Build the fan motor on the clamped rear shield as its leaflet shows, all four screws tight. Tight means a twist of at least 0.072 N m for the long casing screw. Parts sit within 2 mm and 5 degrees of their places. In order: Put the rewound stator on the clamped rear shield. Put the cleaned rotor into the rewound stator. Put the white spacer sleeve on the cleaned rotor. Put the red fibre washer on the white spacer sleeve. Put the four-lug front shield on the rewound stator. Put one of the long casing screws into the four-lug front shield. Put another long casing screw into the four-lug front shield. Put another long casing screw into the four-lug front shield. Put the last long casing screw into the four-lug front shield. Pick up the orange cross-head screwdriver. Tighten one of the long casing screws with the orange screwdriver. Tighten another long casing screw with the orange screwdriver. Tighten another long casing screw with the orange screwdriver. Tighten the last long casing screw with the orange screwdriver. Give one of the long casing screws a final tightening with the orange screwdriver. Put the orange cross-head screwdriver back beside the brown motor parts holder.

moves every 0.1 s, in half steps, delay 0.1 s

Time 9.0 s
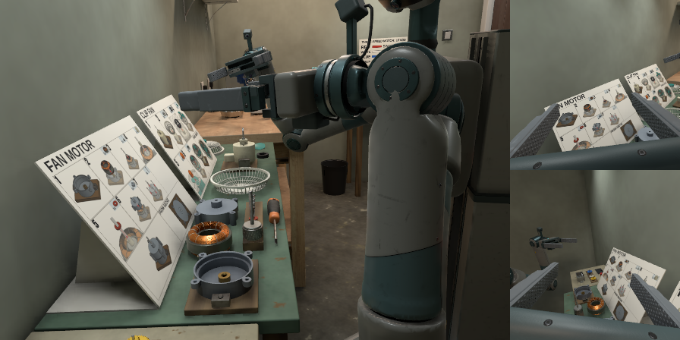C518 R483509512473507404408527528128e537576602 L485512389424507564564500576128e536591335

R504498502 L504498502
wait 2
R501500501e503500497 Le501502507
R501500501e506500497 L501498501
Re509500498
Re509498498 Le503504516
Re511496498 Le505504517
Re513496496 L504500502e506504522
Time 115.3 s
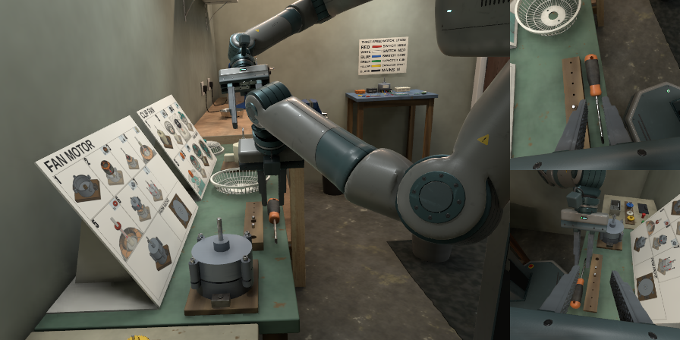C518 R493539479506565424400504496055e555464573 L505582451501589546600500497027e555544355

L503512503
R505494506
hold
hold
hold
hold
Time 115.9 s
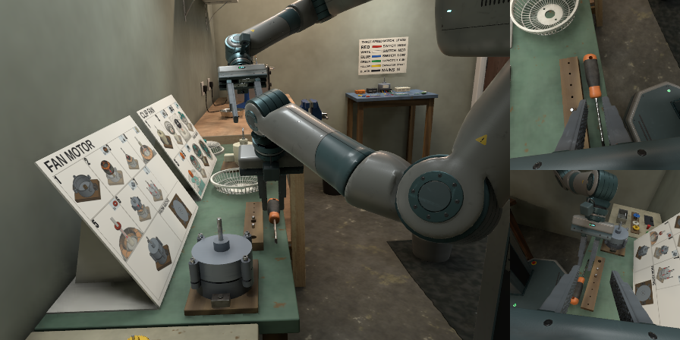C518 R493538483510562422401500487055e556464574 L505584452502588547600500496027e556544356

hold
R503498494
L502498496
R503498494
hold
hold
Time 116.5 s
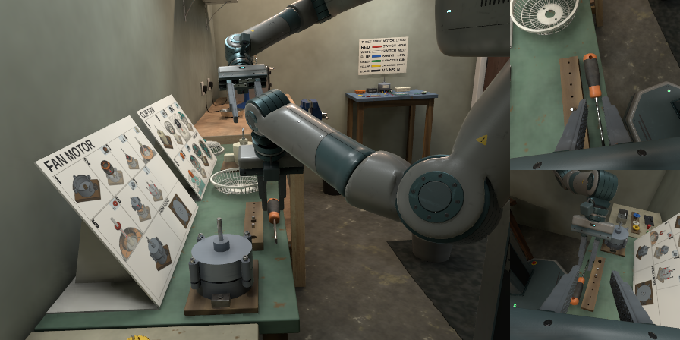C518 R493538482510562422401500487055e556464574 L505584452502588547600500496027e556544356

hold
L504502499
L504508499500498500500
L506518500
L506526500500496500500e515510508
L506534500
L504540499
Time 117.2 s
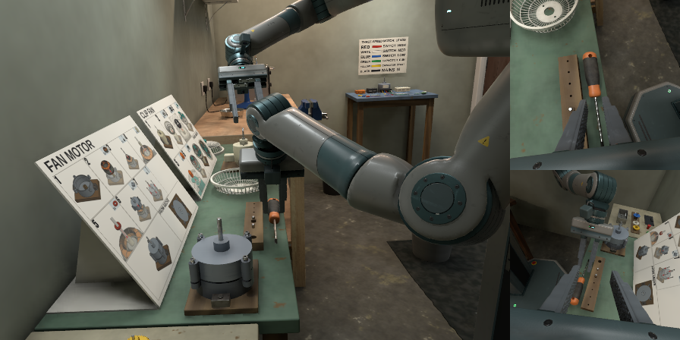C518 R493538482510562422401500487055e556464574 L505587452501589547600500497027e557545356

L504540499
L503536497
L503528497
L501520499
hold
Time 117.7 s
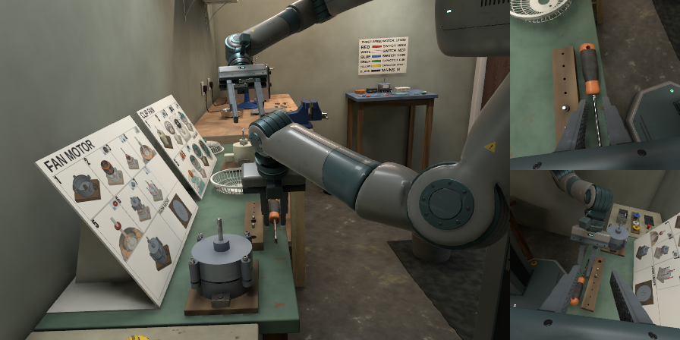C518 R493538482510562422401500487055e556464574 L505595452501589547600500498027e560546356

hold
hold
hold
L503498497501498501474
hold
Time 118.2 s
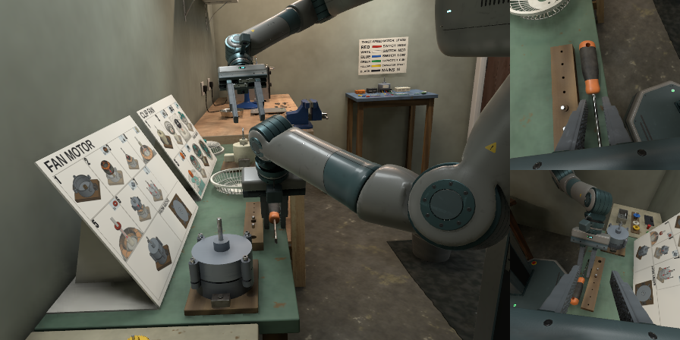C518 R493538482510562422401500487055e556464574 L505596452501589547600500498025e560547356

hold
L501498499500500500500
hold
hold
R501498499501498501500
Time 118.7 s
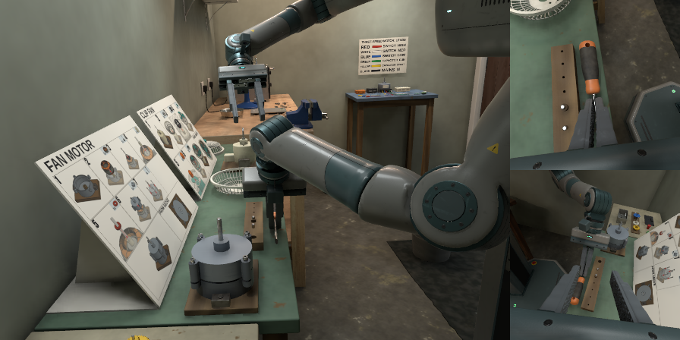C518 R493538482510562422401500487055e556464574 L505596452501588547600500499005e560547356

hold
R500498497 L503494500
L503488500
L503472500
R500496497500498500500 L501456499
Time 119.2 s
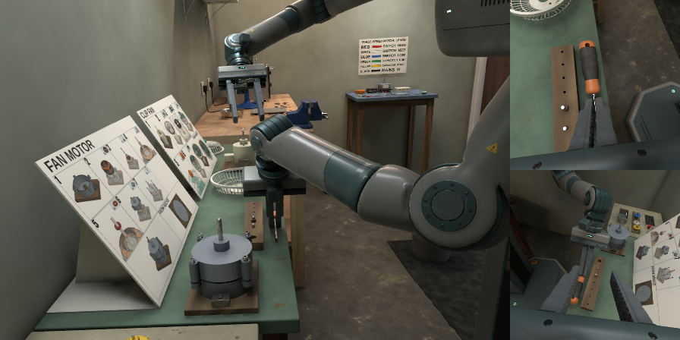C518 R493538482510562423401500486055e555464573 L505595452500588547600500499005e560547356

L500440497506500500500e490494501
L497430500511498501500
L493424504520496501500
L487424506528492501500
L483426508538490503500
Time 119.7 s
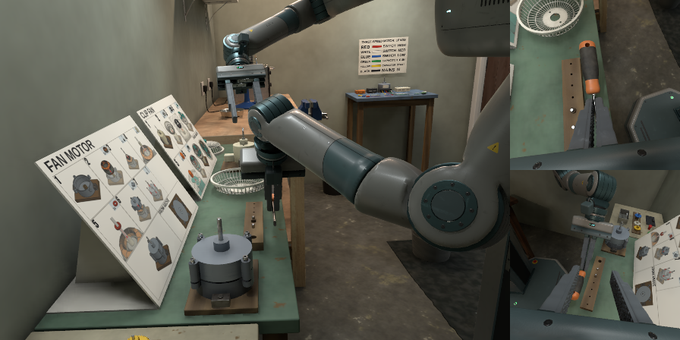C518 R493538482511562423401500486055e555465573 L504583452500585552600500500005e559546355

L480428508547488504500
R500498497500498500500 L478430509549486504500
L477428510551486505500e549524488
L478432509548486505500e547524495
L478438506545488505500e544520501
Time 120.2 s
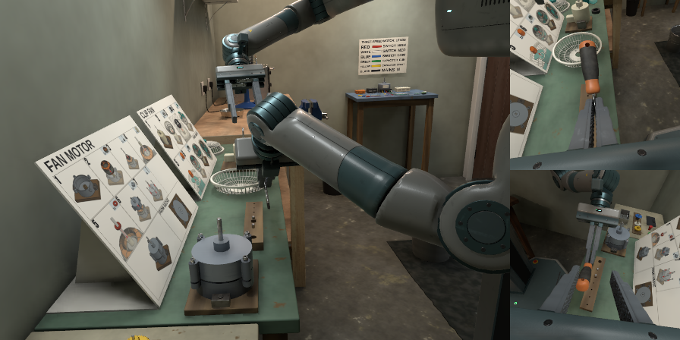C518 R492538482512562423401500485055e554465573 L500569455493565576600501509005e565549350

L483448505538490503500
L489460502530492503500
L493474501518494502500
hold
L501492499
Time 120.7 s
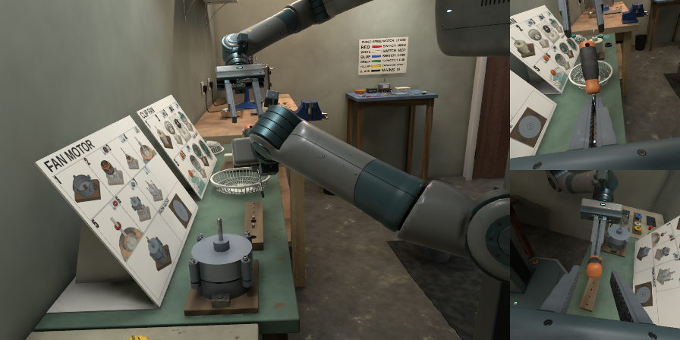C518 R492538482512562423401500485055e554465573 L497561456486546588599500515005e573553350

hold
hold
hold
R505502493
R505508487
R507516478
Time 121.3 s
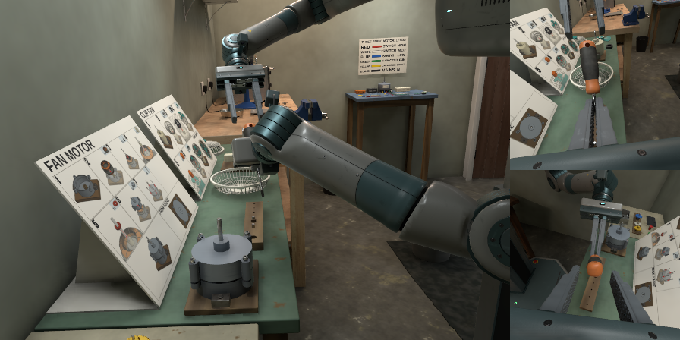C518 R492538482512562423401500485055e554465573 L497560456486546588599500516005e573553350

R506524468
R508532458
R511538450
R512540448
R512538448
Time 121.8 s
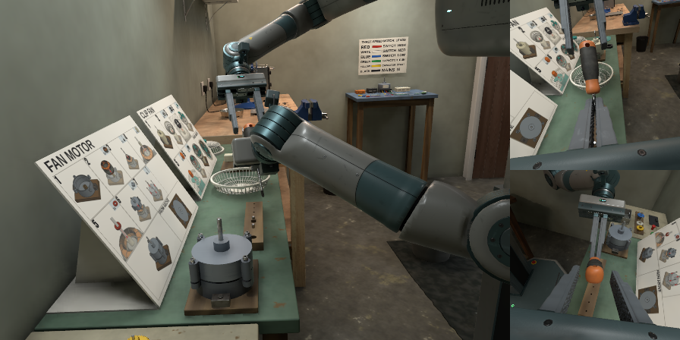C518 R493544475512562423401500484055e551468571 L496560455486546588599500516005e573553350

R511534452
R509530457
R507522466
R507516475
hold
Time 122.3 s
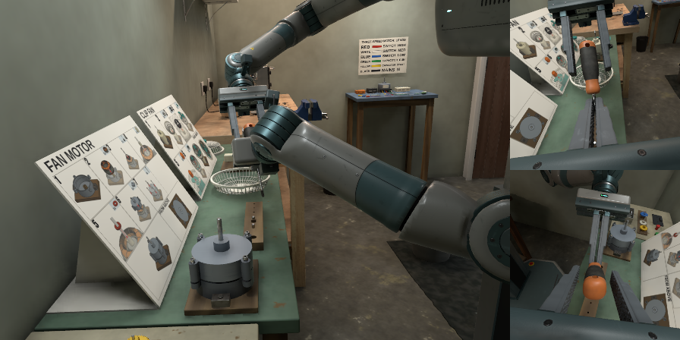C518 R495551466512562423401500485055e546473568 L496560456486546588599500516005e573553350

hold
hold
hold
R503498497500500500460
R503498497500500500460
R503498497500500500460
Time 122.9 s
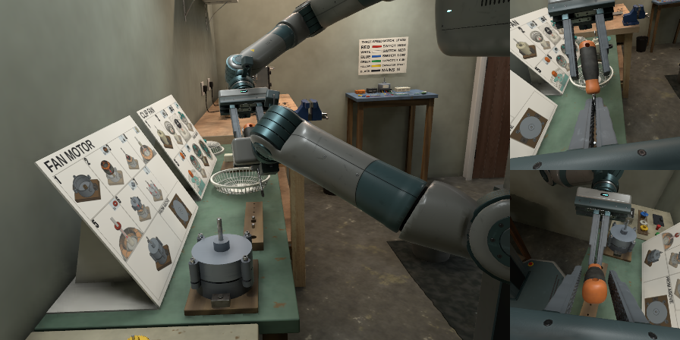C518 R495552465512562423401500485034e546474568 L496560456486546588599500516005e573553350

R501498499501500501490
R501498499501500501490
R501498499501500501490
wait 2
L501498499500502500530
hold
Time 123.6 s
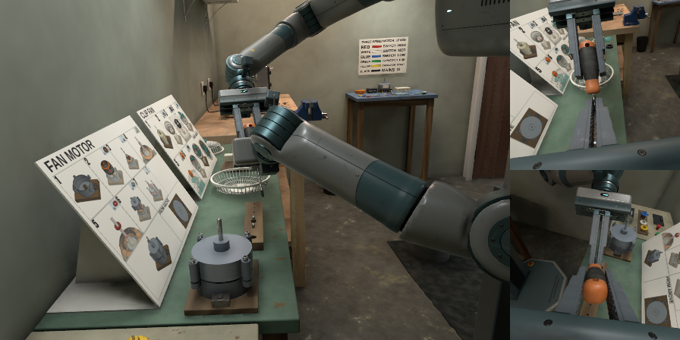C518 R495552465512562423401500485032e546474568 L496560456486546588599500516005e573553350

hold
L503498497500500500500
R504498499 L505496493
L506490486
L509482471
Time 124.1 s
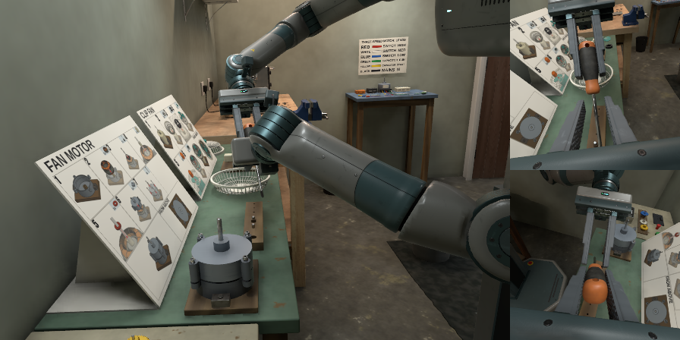C518 R495552465512563423401500485032e546474568 L496560455486546588599500515035e573553349

L509474451
L512466427500498500500
L514462406497494497500
R500494492501498501500 L514464387496488496500e525498429
R498492483504494504500 L513468375490480492500e532498425
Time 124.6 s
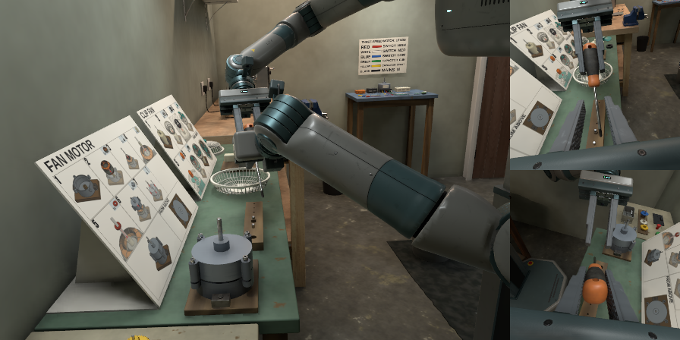C518 R495552465512563423401500485032e546474568 L498554443485547587598500518035e574553341

R493484463509486513500 L509474365489472491500e538498425
R490478441515476522500 L507480359485466489500e541494423
R486470416520466531500 L504484353484462488500e542492424
R484464396525458539500 L504484350482462486500e538488425
R485460382529452544500 L506486349482462486500e536484427
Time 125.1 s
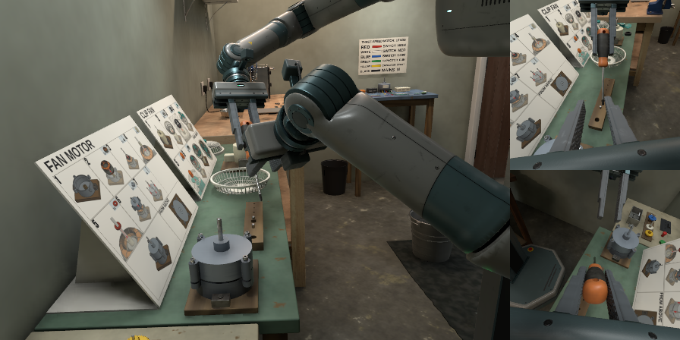C518 R493549455514571431405490470032e539475564 L499550415471556578592496538035e582552325

R488460376530450548500 L507486347482462486500e533482429
R491462374532446547500 L507486347482460486500
R493466376533440546500e366478365 L509486349482460486500
R496470382537432544500 L509486349481460488500
R497476389542422540500 L510486348481462488500
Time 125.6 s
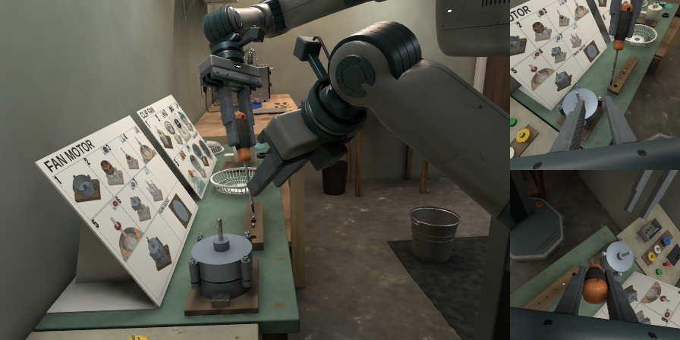C518 R490542431511588454430474433032e515475544 L500547384457568560578494563035e590548310

R501484394545414538500 L509486346481462488500
R506492403548410535500 L509484346482462486500
R511498414545416529500 L510486353484462488500e517466441
R513504434538430525500 L511486366485466489500e515470451
R513506455529450517500 L511488393486472491500e512474462
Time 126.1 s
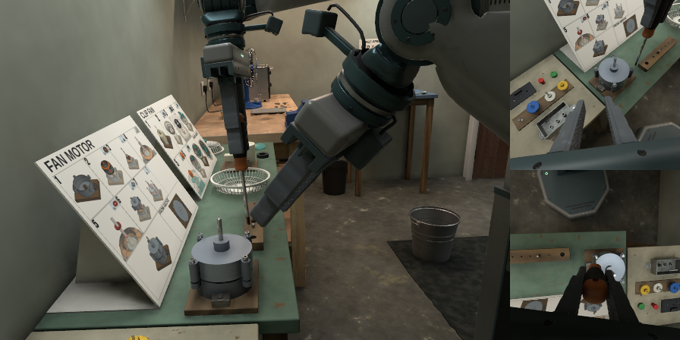C518 R490540410505599489486490401032e491466506 L500545353450578538558497581035e595541296

R511506476516470512500 L508490423489478494500e504478472
R506504492 L505492452493486495500e501486483
R503504500501494501500 L504496478494492497500e496494493
Le494496497
hold
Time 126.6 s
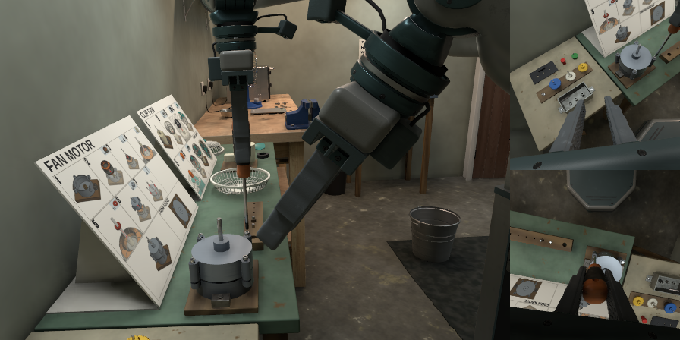C518 R491541406500600500505500400032e487463490 L502543340450582527547500588035e597538290

L501498501
hold
R504496502
hold
L501498504
L501498507
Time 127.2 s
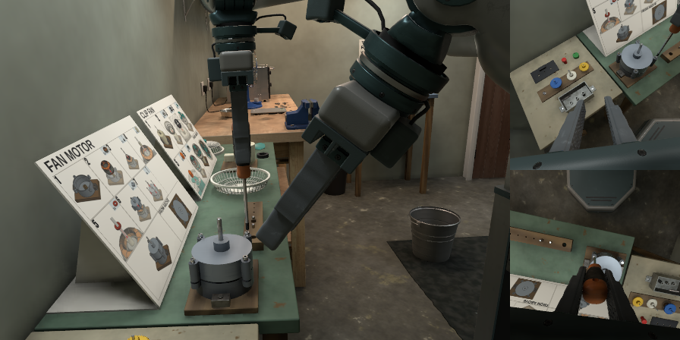C518 R491541405500600500505500400032e487464490 L501543340450582527547500588035e597537290

hold
hold
hold
hold
R501502501
R501506501
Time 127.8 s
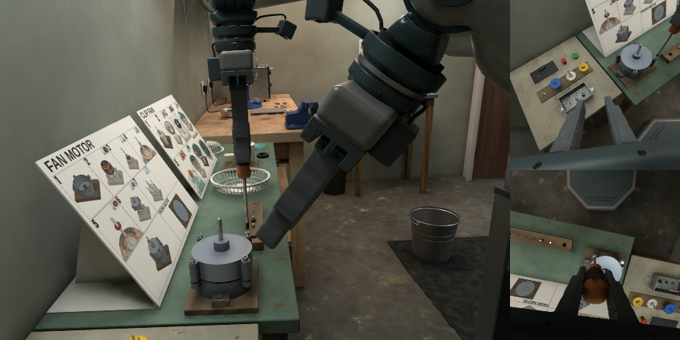C518 R491541406500600500505500400032e487463490 L501543340450582527547500588035e596537290

R501508501500502500500
R501508501500504500500
R501508501500506500500
R501510501500514500500
R501512501500552500500
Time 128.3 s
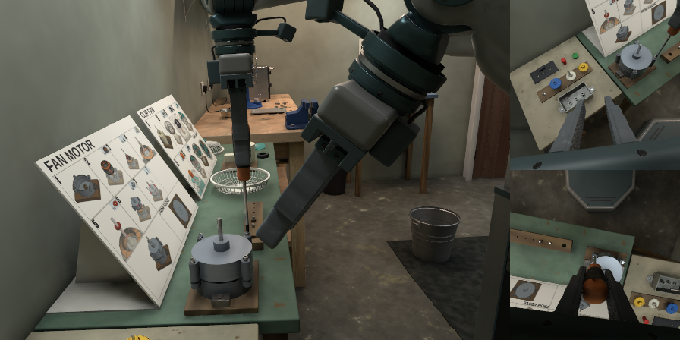C518 R491542405500600500502500400032e487464490 L501543340450582527547500588035e596537290

R501512501500596500500
R501512501499632501500
R503512503499646501500e503522503
R501512504499652501500
R501512504499654499500
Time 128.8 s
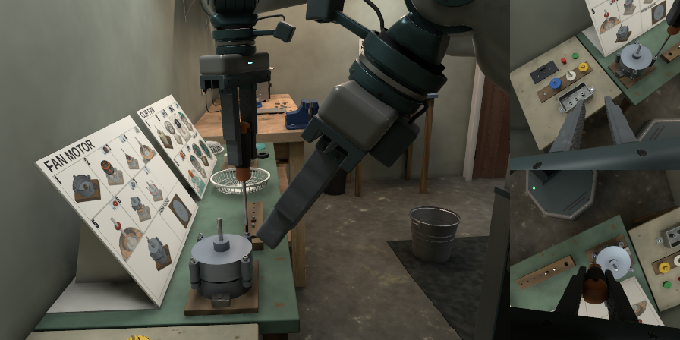C518 R491543405499600500436500424032e487467489 L501543340450582527547500588035e596537290

R503512503499654499500
R503512503499654499500
R503512503499654499500
R503512503499646499500
R504512502499606499500
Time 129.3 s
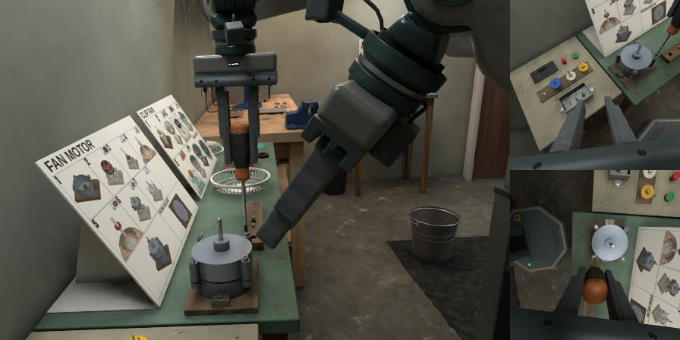C518 R490543405499600501402499520032e488471490 L501543340450582527547500588035e596538290

R504512502499560499500
hold
hold
hold
hold
